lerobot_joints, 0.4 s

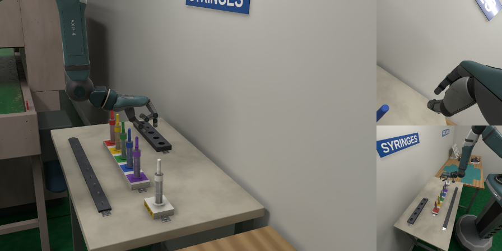R joints 28 47 131 -63 0, 525 -233 185, 42 -23 -88, 78 -42 47, 7, tips 15 31 125, 15 63 126, 6 44 74. Torso joints 799. Base. Camera -145 -1120 597, 64 69 -34, 74 -67 3
{"j1.pos": 28.3, "j2.pos": 46.7, "j3.pos": 131.4, "j4.pos": -63.3, "j5.pos": -0.1, "grip.pos": 7, "thumb_x.pos": 15.5, "thumb_y.pos": 31.5, "thumb_z.pos": 124.6, "index_x.pos": 15.2, "index_y.pos": 62.8, "index_z.pos": 125.7, "middle_x.pos": 6.2, "middle_y.pos": 43.7, "middle_z.pos": 74.2, "t1.pos": 798.5, "forward.pos": 0.0, "left.pos": 0.0, "turn_left.pos": 0.0}

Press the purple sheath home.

{"j1.pos": 28.2, "j2.pos": 46.6, "j3.pos": 131.4, "j4.pos": -63.2, "j5.pos": -0.1, "grip.pos": 32, "thumb_x.pos": 62.0, "thumb_y.pos": 97.1, "thumb_z.pos": 79.0, "index_x.pos": 24.1, "index_y.pos": 137.8, "index_z.pos": 102.2, "middle_x.pos": 3.3, "middle_y.pos": 145.6, "middle_z.pos": 110.1, "t1.pos": 798.6, "forward.pos": 0.0, "left.pos": 0.0, "turn_left.pos": 0.0}
